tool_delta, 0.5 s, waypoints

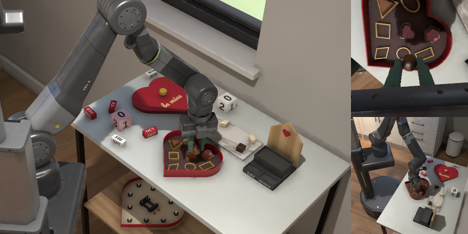R 137 1271 1328, 1 100 0, 97 -1 24, 26. Base. Camera 1360, 4 65 76, 100 -6 0

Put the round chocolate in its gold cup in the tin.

R491484529500500501494
